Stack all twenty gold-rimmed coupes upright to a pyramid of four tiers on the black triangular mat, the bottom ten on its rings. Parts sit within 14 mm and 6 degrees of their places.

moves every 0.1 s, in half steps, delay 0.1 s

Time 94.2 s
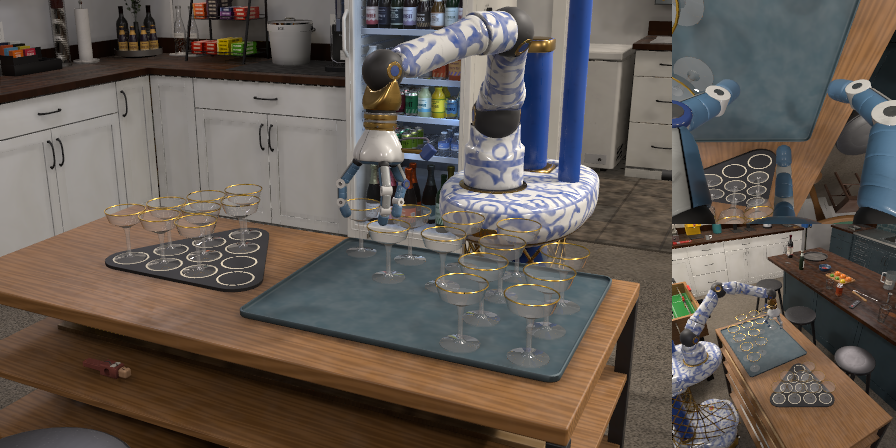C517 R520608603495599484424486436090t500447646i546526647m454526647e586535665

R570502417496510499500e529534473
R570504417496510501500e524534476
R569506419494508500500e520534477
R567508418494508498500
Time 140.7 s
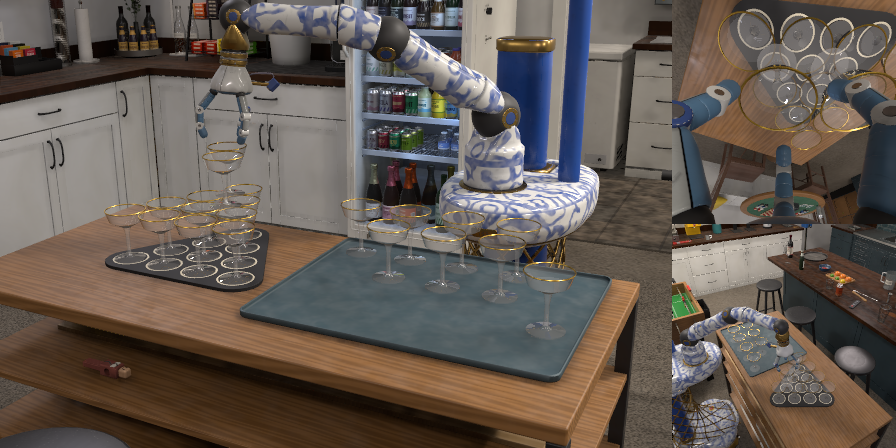C517 R441589700489599491461487409089t500447647i546526647m454526647e529538702

R564498449e565460447
R578500438503500499500
R586500432
R588500431501500496500
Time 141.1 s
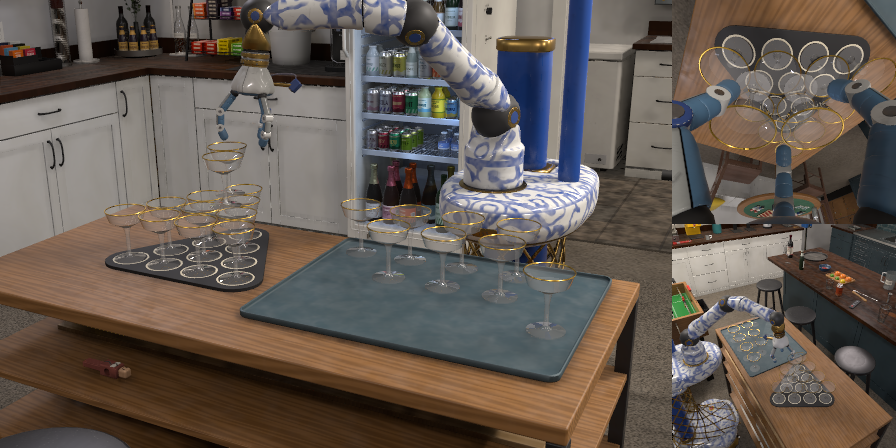C517 R457589687489599492461489409089t500447647i546526647m454526647e546529692

R586502430501500496500
R584502430503500497500e573476472
R584500430e572480476
R584500430501500496500e567480485
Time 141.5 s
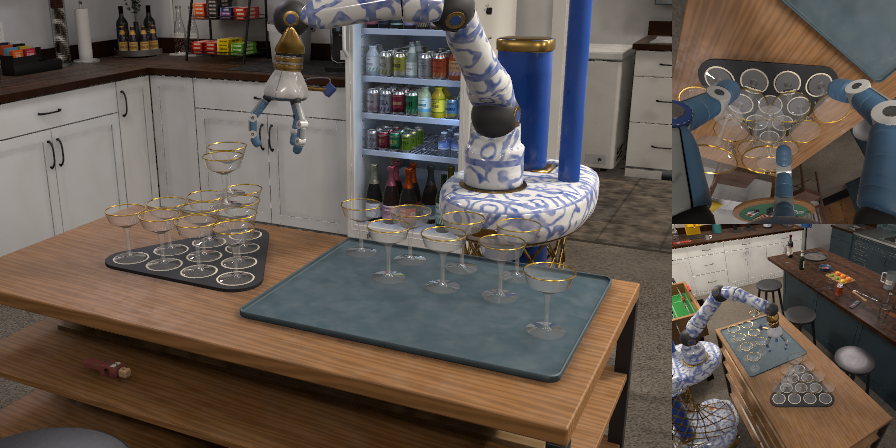C517 R476590672490599494460490409089t500447647i546526647m454526647e562522686

R586502432501500496500e564482490
R586504432501500496500e563486492
R586502430e559488493
R584502430501500496500
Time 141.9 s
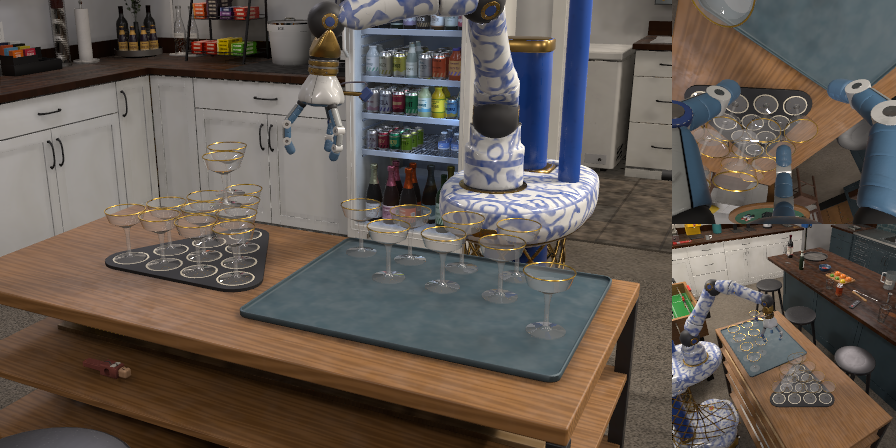C517 R494591657492600494460492409089t500447647i546526647m454526647e577518685

R584504430
R584504430501500496500
R586504432
R584504430e545506489
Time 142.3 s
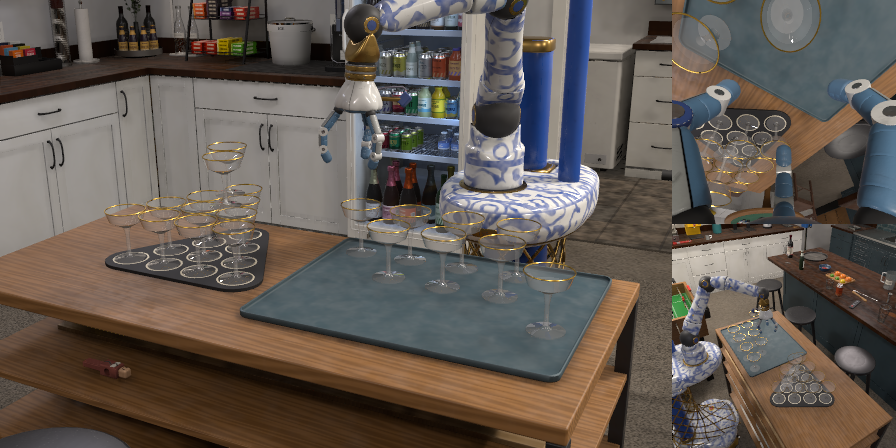C517 R513591642494600496460493409089t500447647i546526647m454526647e587517684

R584504430501500498500e545510484
R586506430501500496500e540512485
R586506432e536512484
R584506432
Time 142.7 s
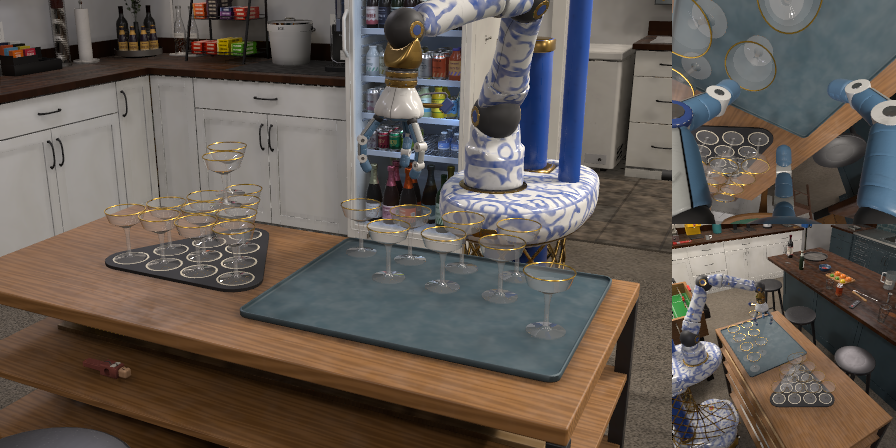C517 R531593627495600497459495409089t500447647i546526647m454526647e597520681

R584508430501498498500
R584512430
R586516430501500496500
R584520432e530532470
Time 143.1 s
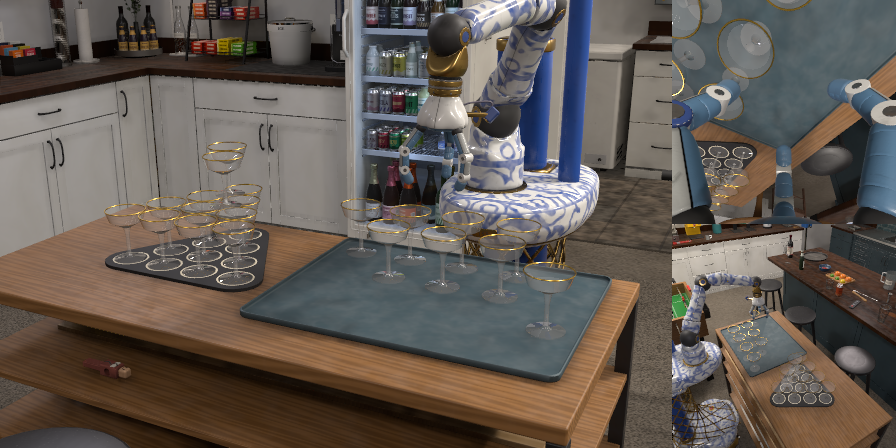C517 R550595612496600498460497408089t500447647i546526647m454526647e603524676

R582526431e529538467
R581530433501500498500e525538468
R581530433e519540466
R579532432e517544465
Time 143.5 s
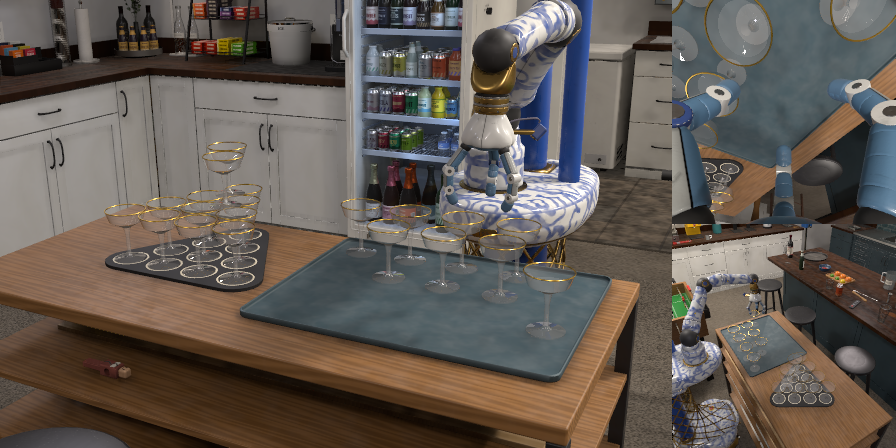C517 R568601597497600499459498409089t500447647i546526647m454526647e609533669

R578538432499498497500e511550464
R574544435499498496500e507556463
R564554442
R550560453499500497500
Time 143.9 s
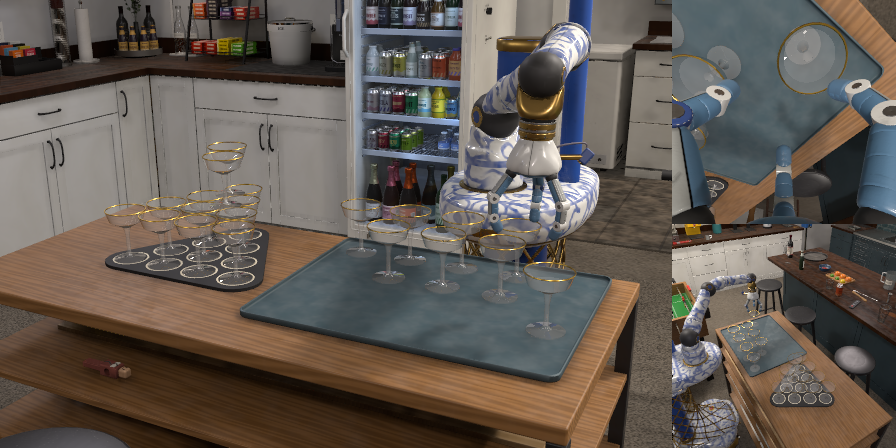C517 R584611584499600500460500408089t500447647i546526647m454526647e611545661

R533554468499500497500
R516542482
R505522491
R501506498
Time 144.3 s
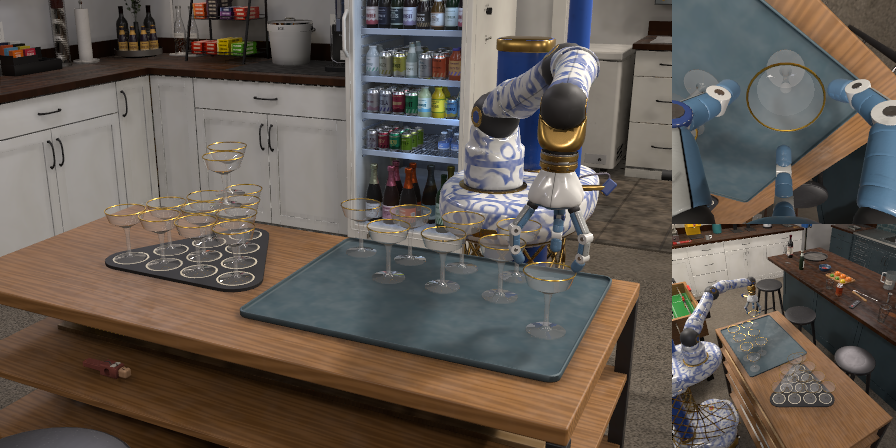C517 R589620579500600500460500408089t500447647i546526647m454526647e611551657

hold
hold
R499514497t500497500i502502500m498502500
R499528497i503502500m497502500
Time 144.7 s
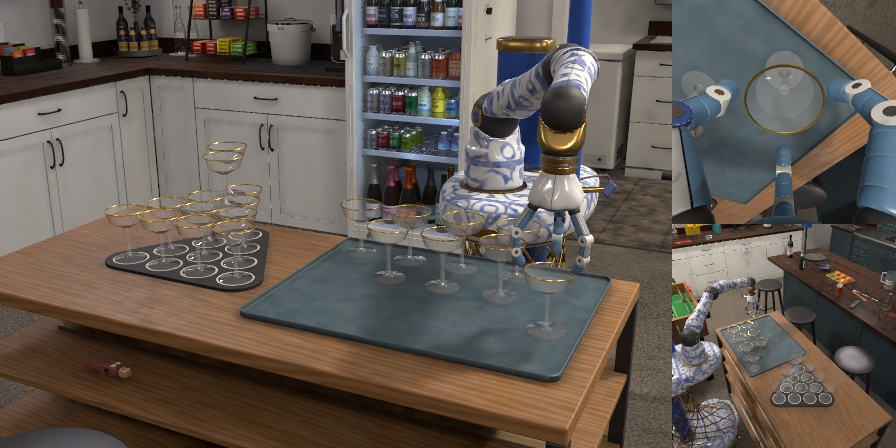C517 R589621579500600500460500408091t500447647i546526647m454526647e611552657

R498530499
R499522502
R500514500
R500506500
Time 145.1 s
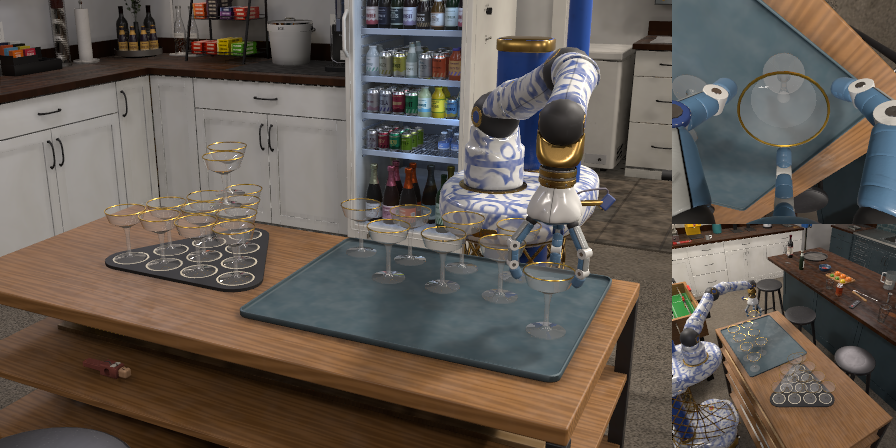C517 R589626579500600500460500408096t500445647i548528647m452528647e612553657

R500502500
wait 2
Rt500506500i495497500m505497500
Rt500512500i491495500m510494500
Rt500512500i490494500m510494500
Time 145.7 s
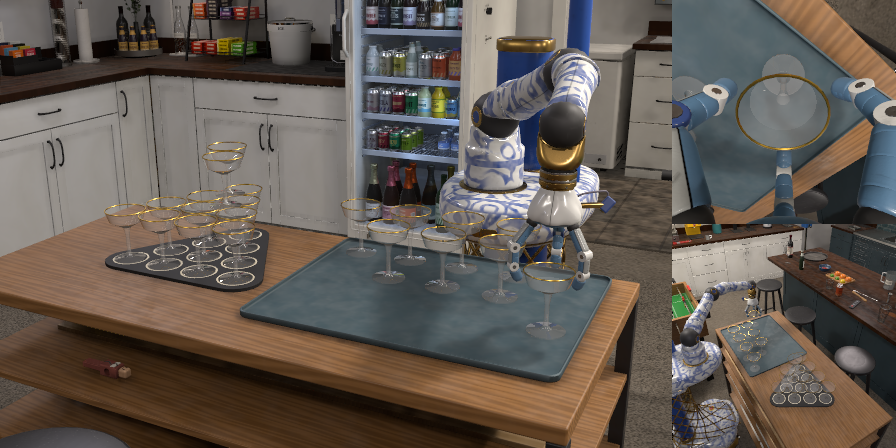C517 R589626579500600500460500408090t500448647i546527647m454527647e612553657

Rt500502500i497498500m503498500
Rt500503499i494497499m506496499
Rt500508498i488494498m512493498
Rt500510498i486492497m514492497
Ri487493498
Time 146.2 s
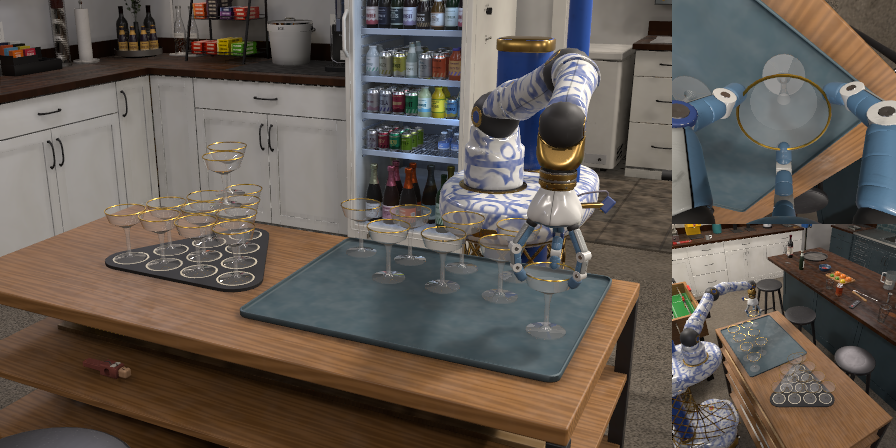C517 R589626579500600500460500408077t500454646i541523646m459523646e612553656

R499490502
R499472502m513493498
R490450505
R473430513
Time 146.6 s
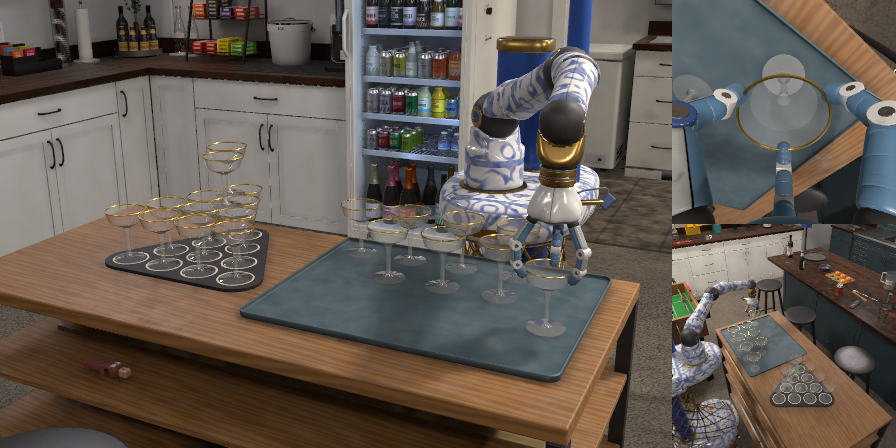C517 R589623579500600500460500408077t500455646i540523646m459523646e611551657

R455424524
R437432533e482462517
R425442540e480464517
R418450542
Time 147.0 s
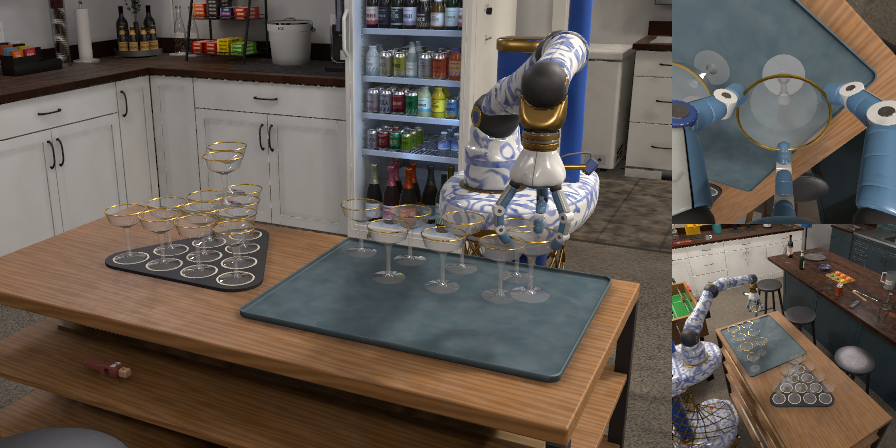C517 R578608584500600499460499408077t500455646i540523646m459523646e607542661

R416456543
R413460544
R418464542
R423466539502502501500
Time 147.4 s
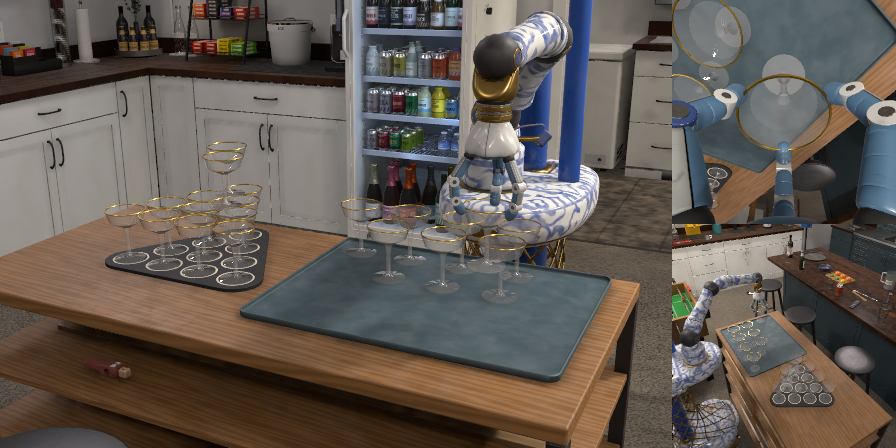C517 R559599593500600499460499408077t500455646i540523646m459523646e599535665

R436472532e472492504
R453480523502500501500
R472488515
R487494507
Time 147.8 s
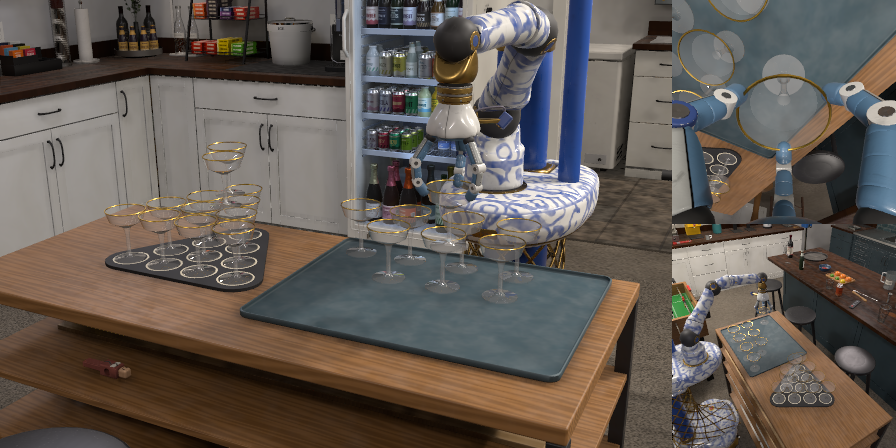C517 R547594600500600500460500408077t500455646i540523646m459523646e594534666

hold
hold
hold
R500498500 B500496500
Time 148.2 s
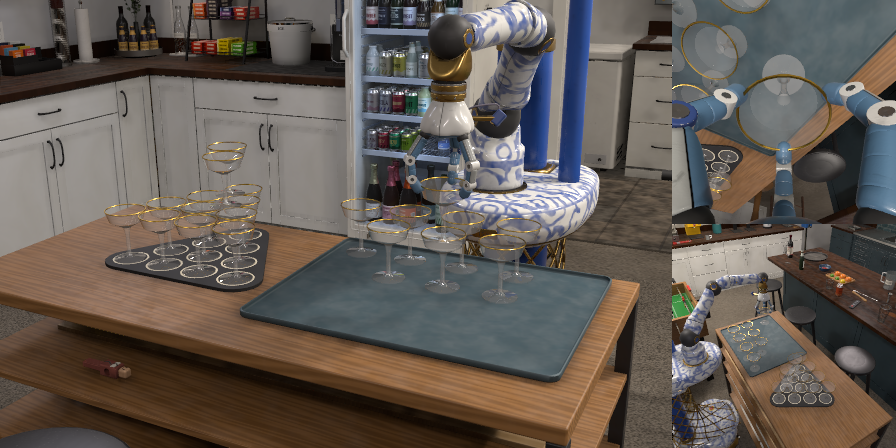C517 R546593600500600500460500408077t500455646i540523646m459523646e594534666

B500488500
B500479500
B500471500
B500464501
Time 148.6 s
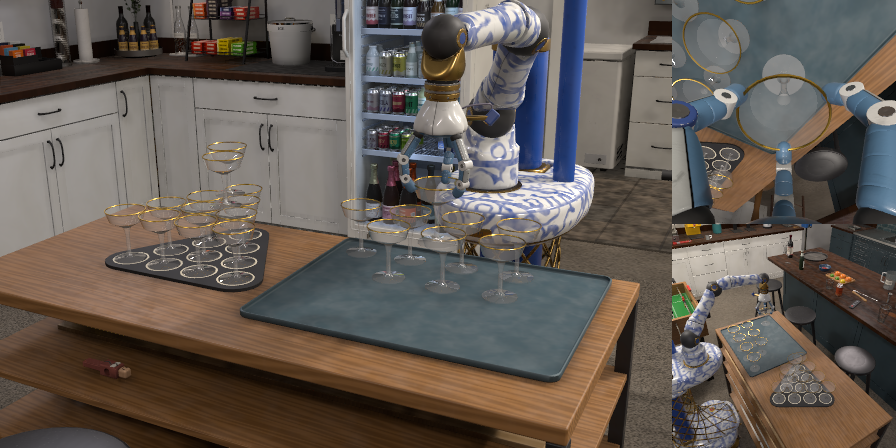C517 R541593603500600500460500408077t500455646i540523646m459523646e587534670

B500457501
B500450500
B500445500
B500442501
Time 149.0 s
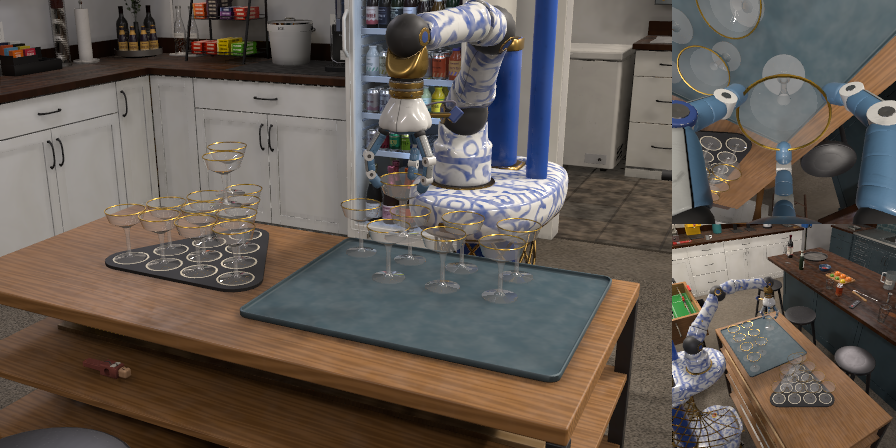C517 R524593612500600500460500408077t500455646i540523646m459523646e569534680

B500439501
B500437500
B500437500
B500439501
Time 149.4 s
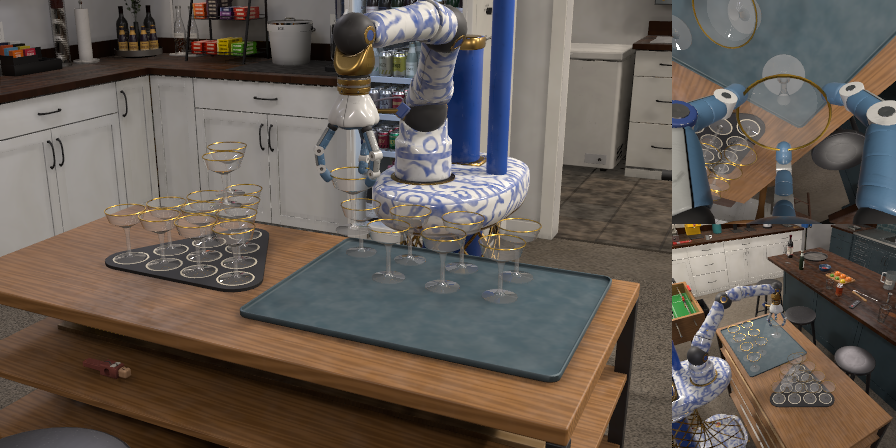C517 R501593625500600500460500408077t500455646i540523646m459523646e546534692

B500441501
B500444500
B500449500
B500455500
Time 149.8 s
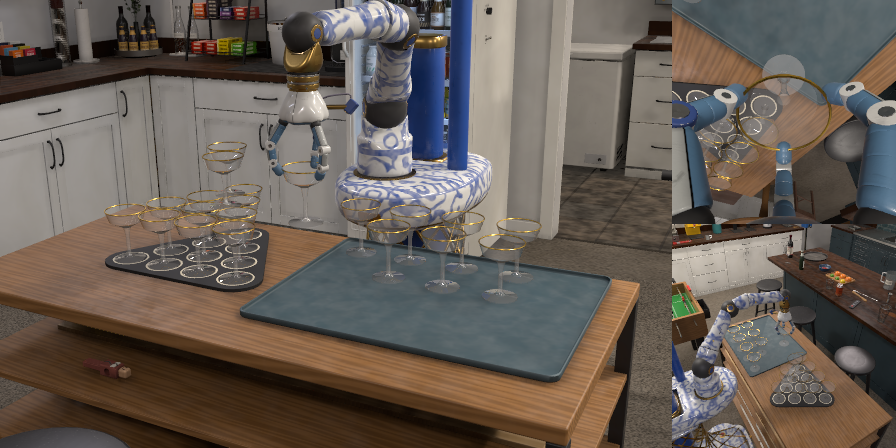C517 R479593636500600500460500408077t500455646i540523646m459523646e524534704

B500462500
B500469501
B500477501
B500486500
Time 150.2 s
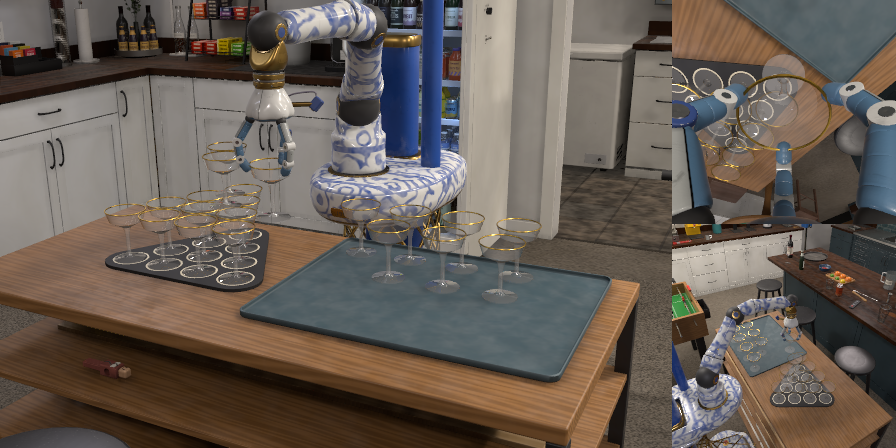C517 R466593643500600500460500408077t500455646i540523646m459523646e512534710

hold
hold
hold
hold
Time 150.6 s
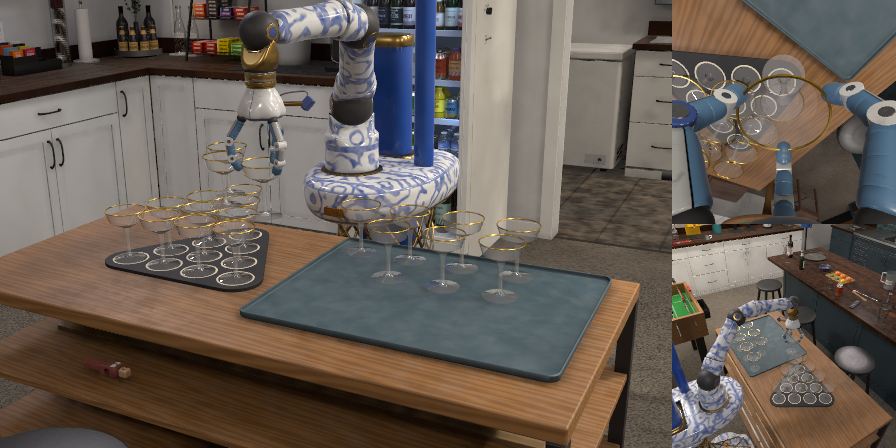C517 R464593644500600500460500408077t500455646i540523646m459523646e511534711

hold
hold
R483494507
R461490517
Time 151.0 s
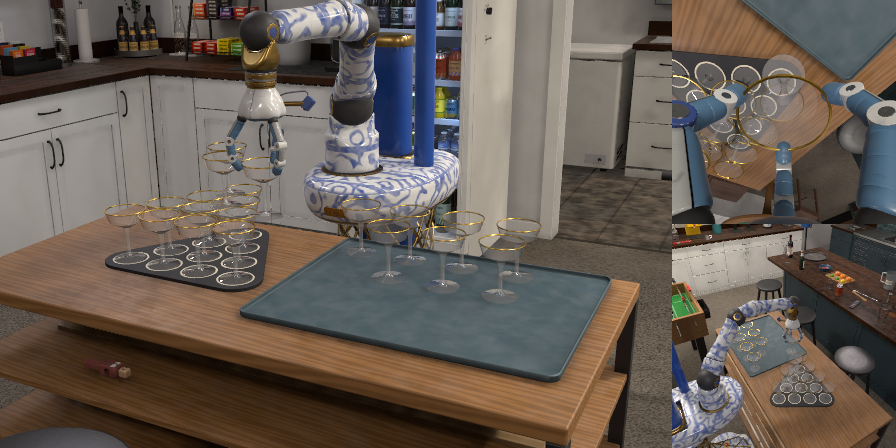C517 R464593645500600500460500408077t500455646i540523646m459523646e511534711

R435486526
R419480533
R407478538
R402478541
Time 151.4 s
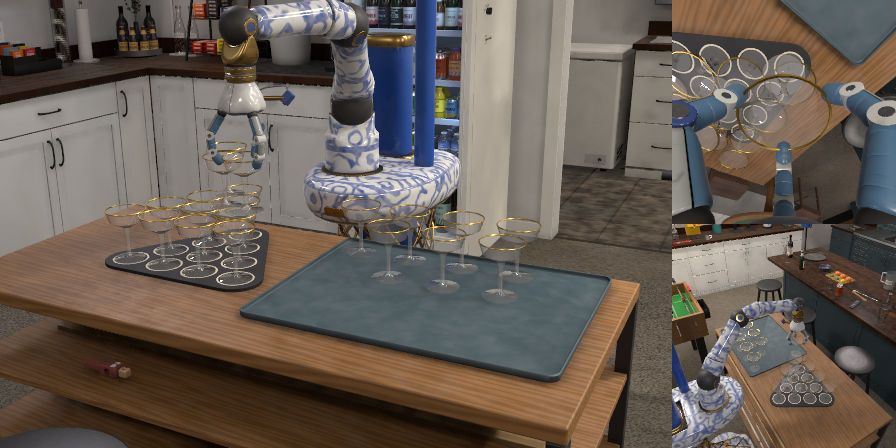C517 R449590650500600500460500408077t500455646i540523646m459523646e501533712

R402478541e435514501
R403480543e433516500
R404482548502502501500
R404482552
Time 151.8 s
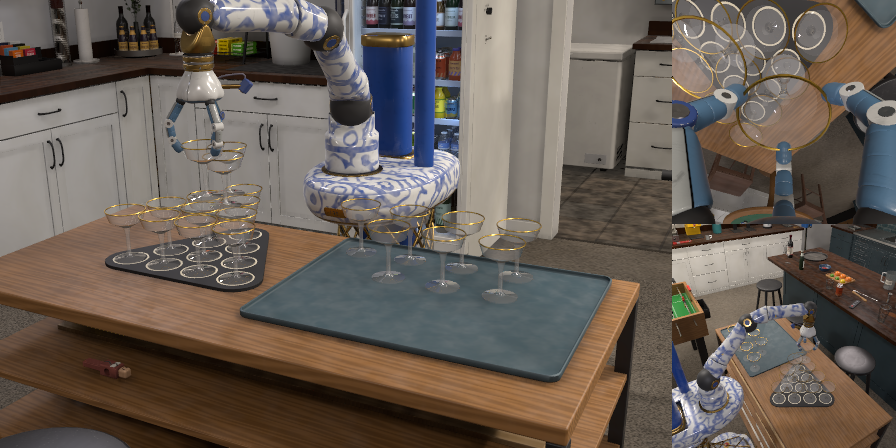C517 R428586660500600500460500408077t500455646i540523646m459523646e486536713

R408490555
R411502556
R419516552
R430530545
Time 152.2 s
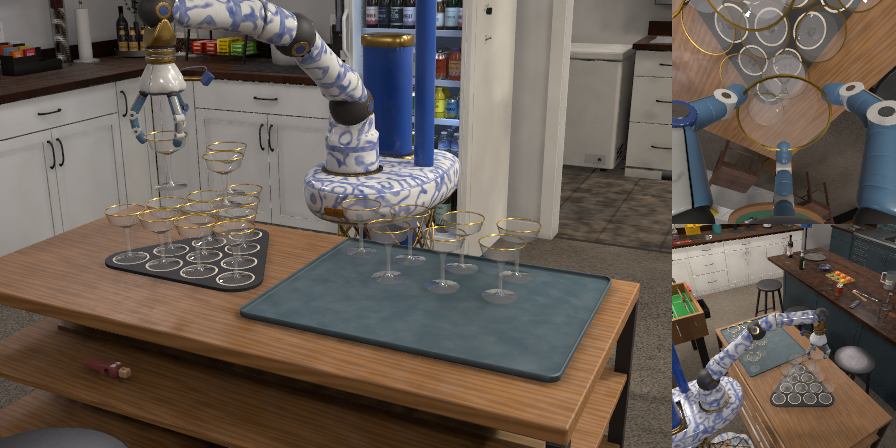C517 R408585671500600500460500408077t500455646i540523646m459523646e472539717

R453536531
R473532519
R489518507
hold
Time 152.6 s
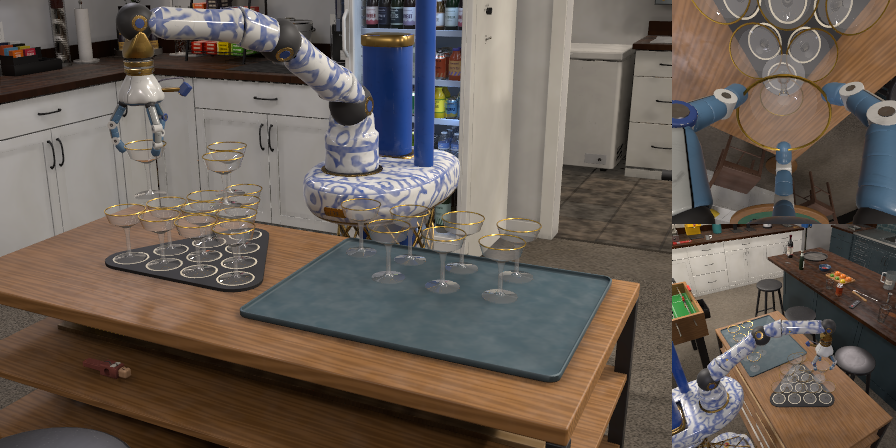C517 R399592677500600500460500408077t500455646i540523646m459523646e468541718

R500500500
hold
hold
R500502500
R502508501
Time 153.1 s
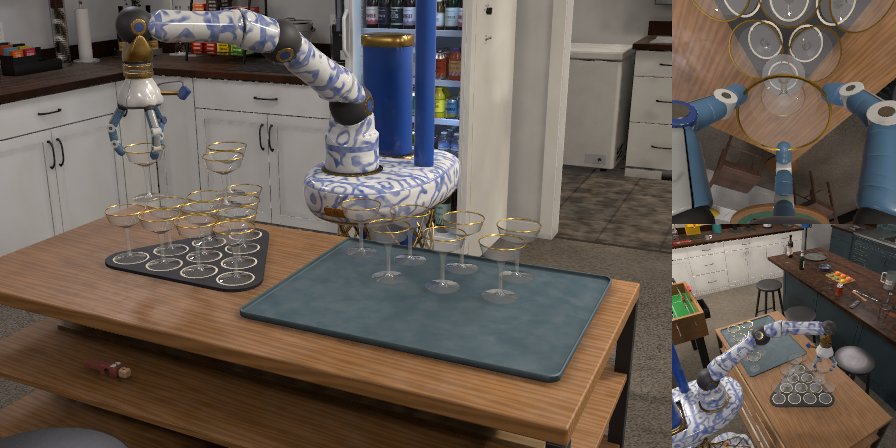C517 R398592677500600500460500409077t500455646i540523646m459523646e468541718

R502510501498500499500
R504510501e513498493
R502510501
R502510501
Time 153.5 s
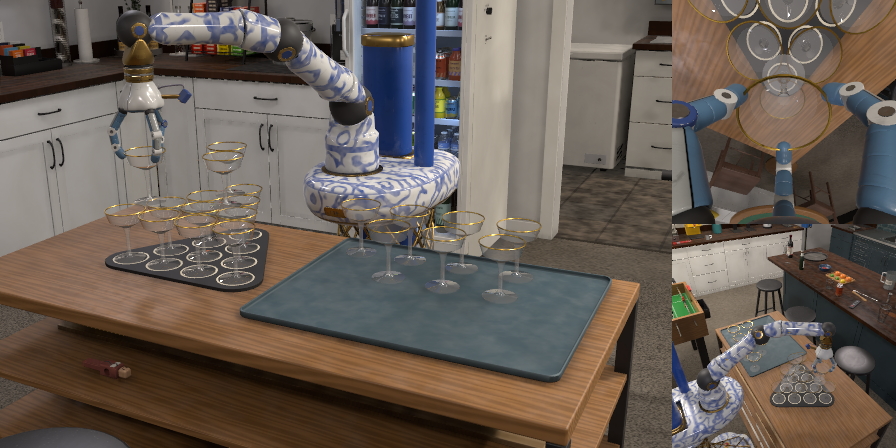C517 R399595677500600499460499409077t500455646i540523646m459523646e470541717

R500510500
R500508500
R500506500
R500504500
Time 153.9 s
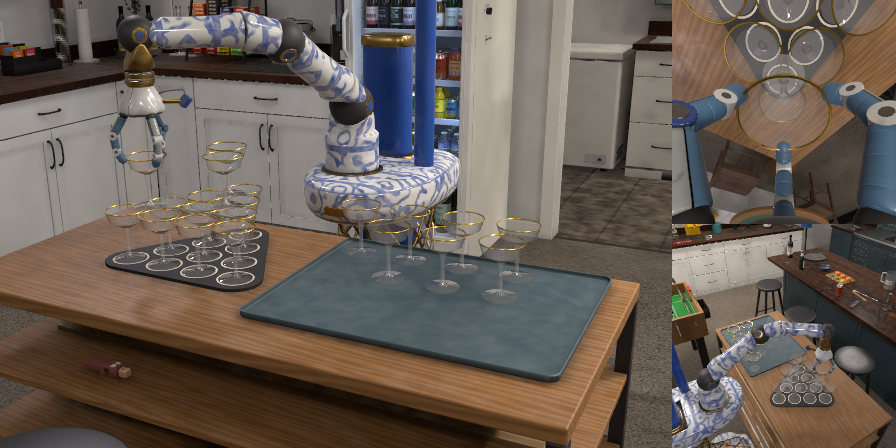C517 R399597677500600499460499409077t500455646i540523646m459523646e471541716

hold
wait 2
R499500502t500505500i493496499m507496499
Rt500501500i499500500m501500500
Rt500499500i501500500m499500500
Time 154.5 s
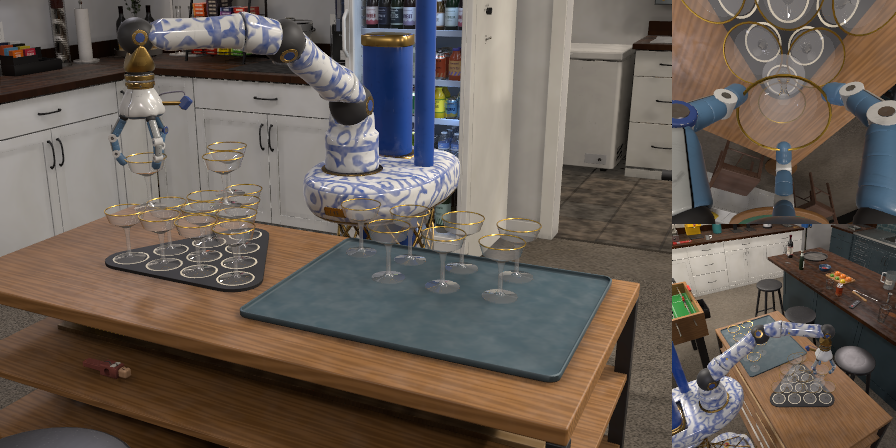C517 R399598677500600499460499409077t500454646i541523646m459523646e471541716

Rt500499500i501501500m499501500
Rt500498500i501501500m498501500
Rt500498500i502501500m498501500
Rt500495500i504503500m496502500
Ri503502500m497502500
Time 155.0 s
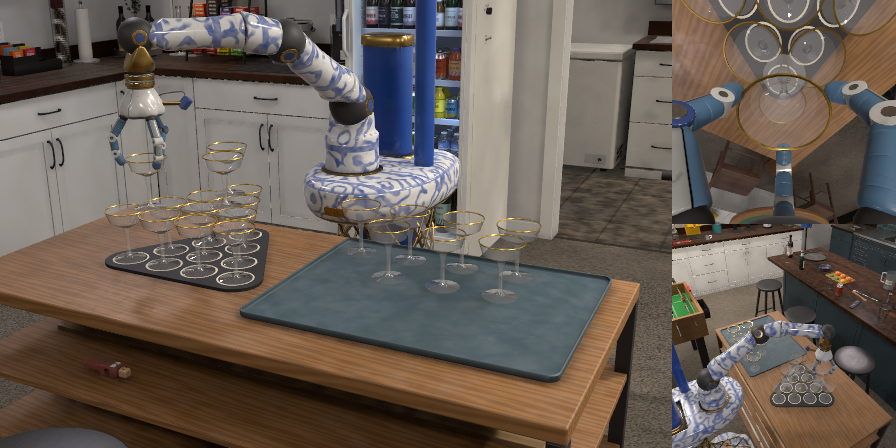C517 R399598677500600499460499409085t500450646i544525646m456525646e471541716

hold
hold
R500492500
R500474500
R508466500
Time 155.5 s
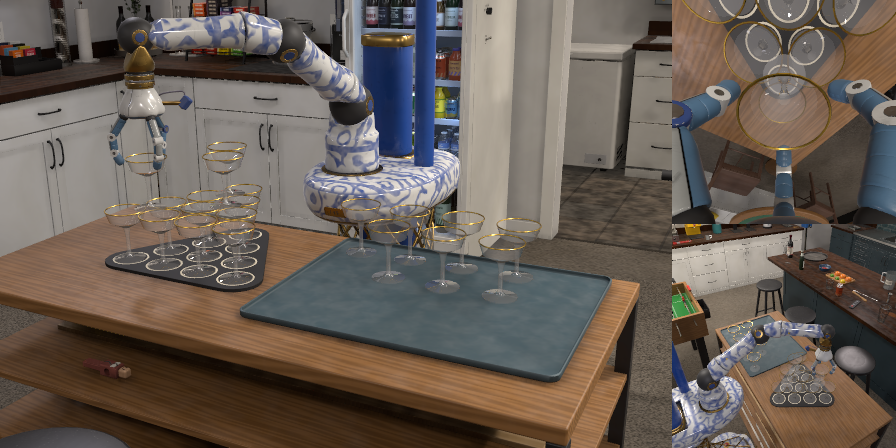C517 R399596677500600499460499409090t500448646i546526646m454526646e470541717

R520470502
R541480502
R568488504
R590494507
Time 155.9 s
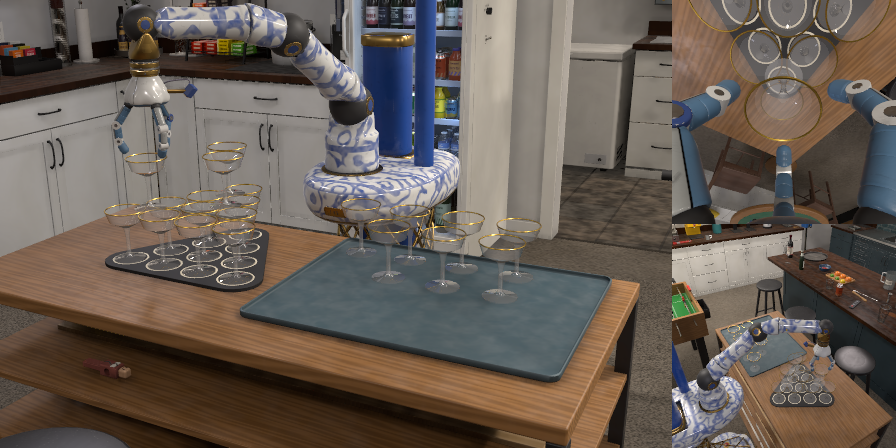C517 R405591678500600499459499409090t500447646i546526646m454526646e479534717

R605496507e603446513
R609496506500500500500e600450521
R613498508e594454533
R613498508e584458540
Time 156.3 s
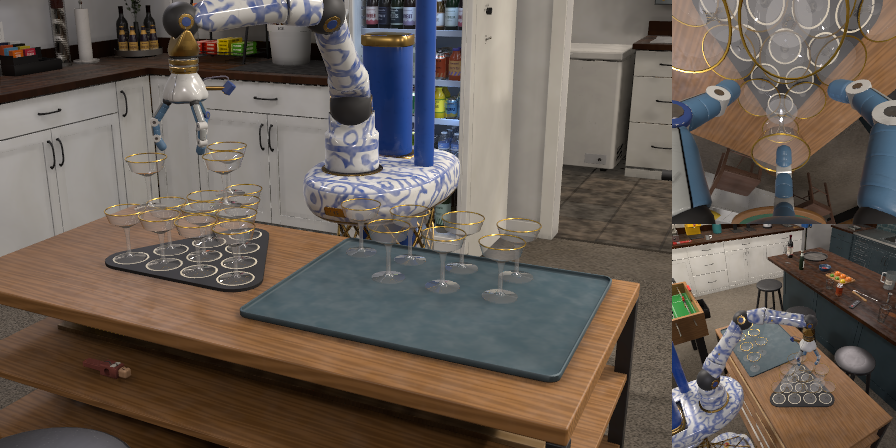C517 R428590679499600498460498409090t500447646i546526646m454526646e501522723

R613498508
R613498508
R613500508
R613504506e554474556
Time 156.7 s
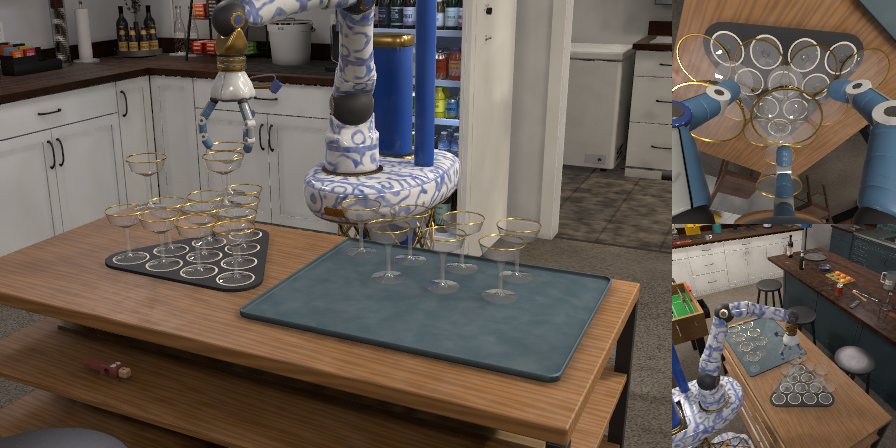C517 R452590681499600499460498408090t500447646i546526646m454526646e516514735

R612506503e548478555
R612510503e540482554
R611514505e532486552
R608524504e528490544
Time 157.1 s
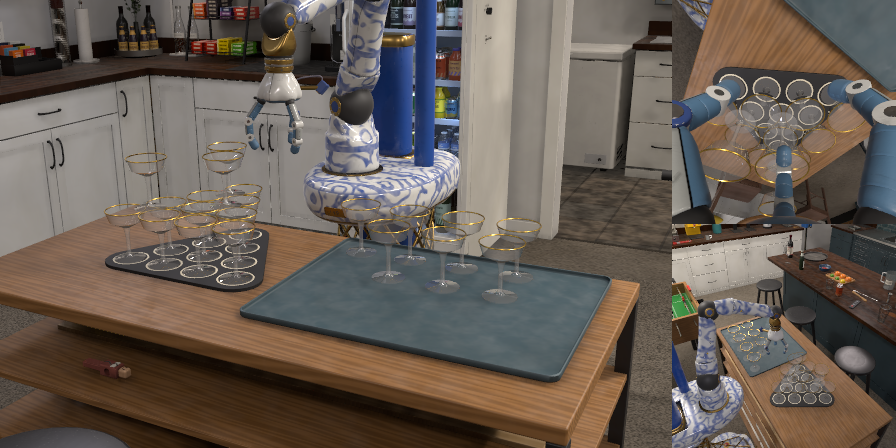C517 R476592682499600499460499408090t500447646i546526646m454526646e525510747

R604536503e529496530
R600548502e533502516
R594558500e536508507
R584568499e537514495
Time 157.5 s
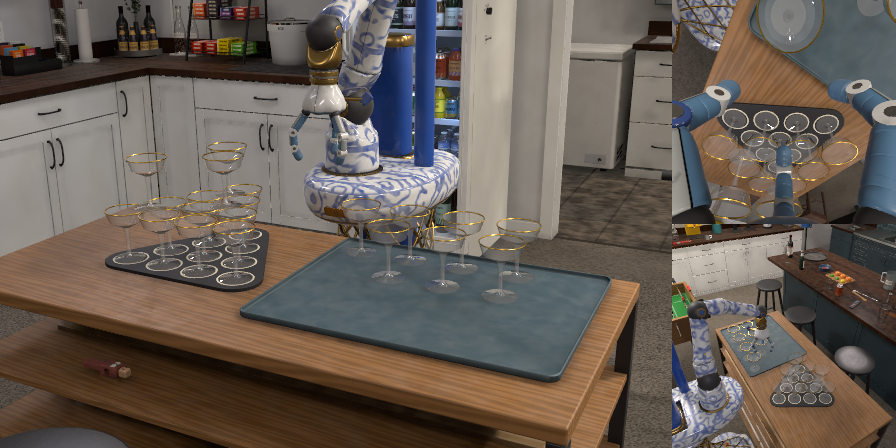C517 R498601683499600500460500409090t500447646i546526646m454526646e532510752

R567574500e536518484
R548570500e531518480
R527558500e521516479
R510538501e509510484
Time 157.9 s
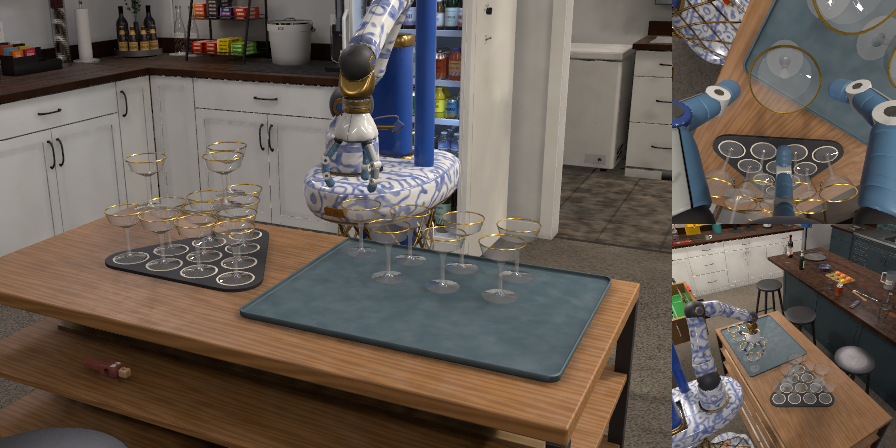C517 R511616683499600501459500409090t500447646i546526646m454526646e539514748

R502516501e502504492
hold
hold
hold
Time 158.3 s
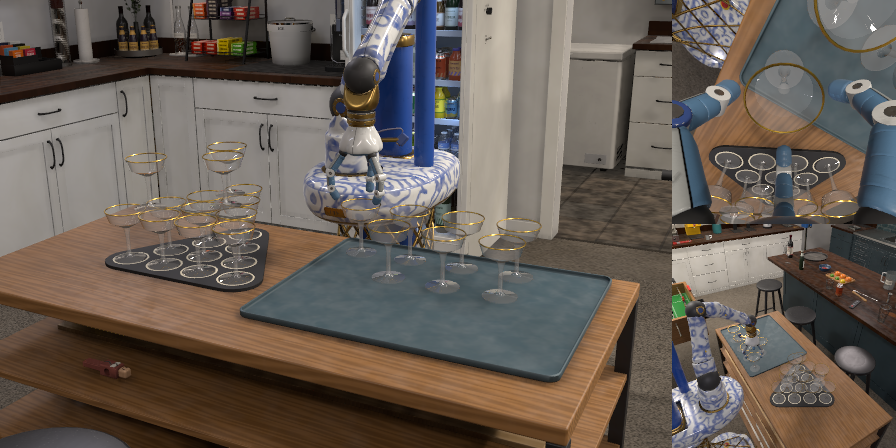C517 R512620683499600500459500409090t500447646i546526646m454526646e540514747

hold
hold
R498500499
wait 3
R500514500t500497500i503502500m497502500
R502528501
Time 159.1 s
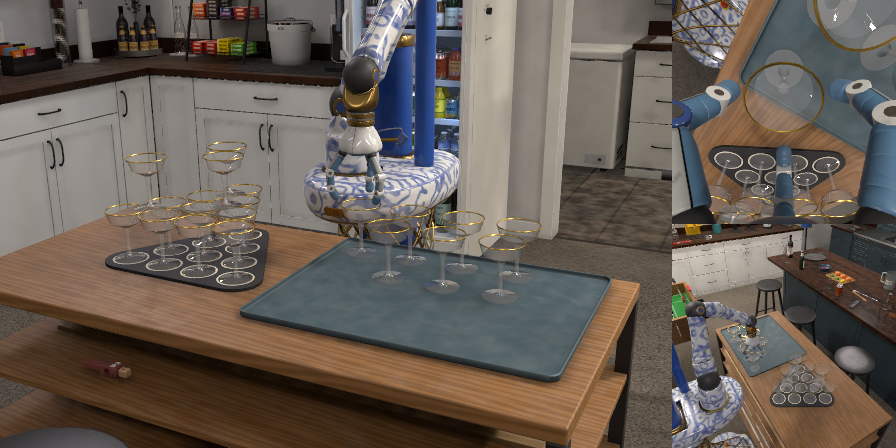C517 R512621683500600500459500409091t500447646i546527646m454527646e540515746

R500528500500498500500t500497500
R500522500
R499514502
R502508501
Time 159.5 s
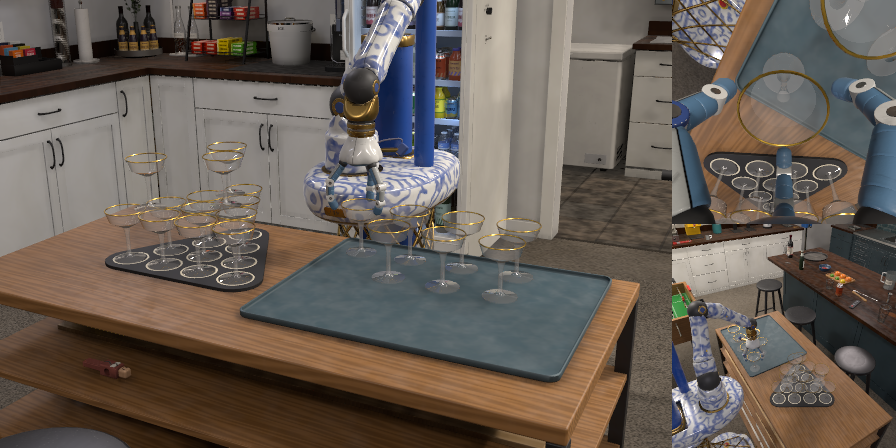C517 R512626683499600500460500408096t500444646i548528646m451528646e541516743

hold
R500500500
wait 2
Rt500507500i495497500m505497500
Rt500512500i490494500m510494500
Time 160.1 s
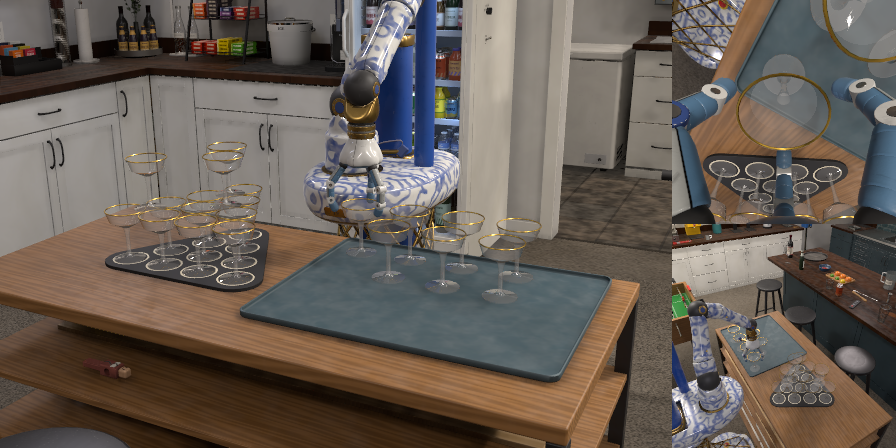C517 R512626683500600500460500408094t500446646i548528646m452528646e541516743

Rt500512500i489494500m511494500
Rt500502500i496498500m504498500
Rt500504499i493496499m506496499
Rt500509499i488493498m512493498
R500490500t500510499i487492498m513493498
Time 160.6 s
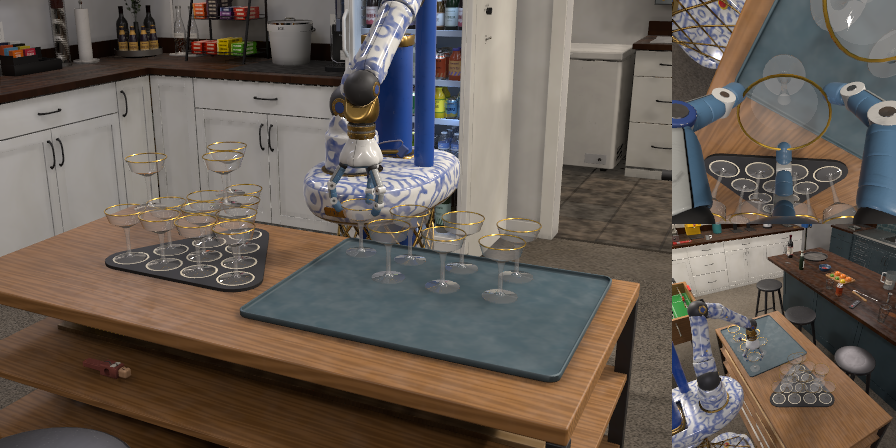C517 R512626683500600500460500408078t500453646i541524646m459523646e541516743

R497470501
R493444502
R484422504500502500500m512493498e480476538
R471410506e473474540
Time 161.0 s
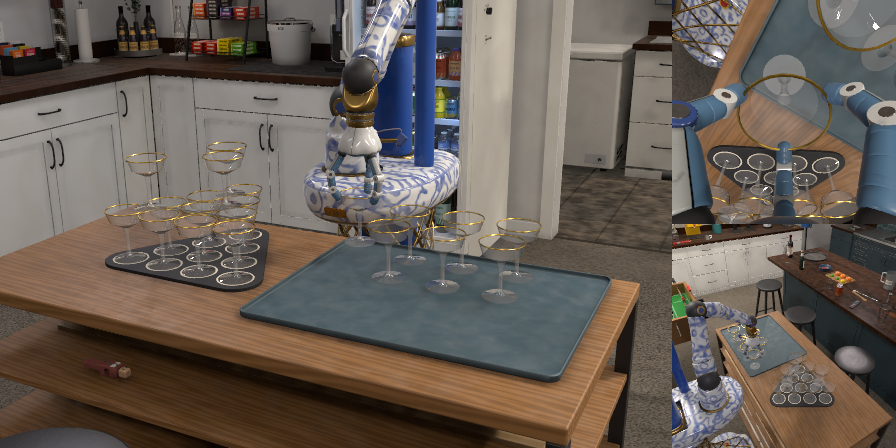C517 R511615683500600500460500408077t500454646i540524646m460523646e538513749

R453408509500502500500e462474536
R436412512e455478530
R425420512502504501500e454482521
R421426513e458488514
